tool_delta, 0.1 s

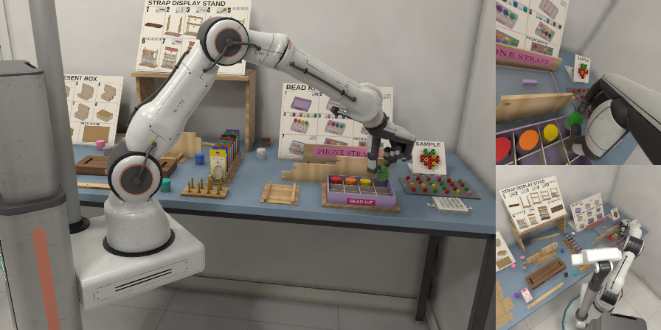R 421 462 1266, 9 99 12, 79 -14 60, 13, tips 24 41 155, 25 89 156, 9 62 96, -14 59 85, -30 57 77. Base. Camera 543, 0 34 94, 100 -1 0

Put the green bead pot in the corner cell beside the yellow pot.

R500498510502501498487t500503499i500497499m500500500r500500500l501500500 B500500500
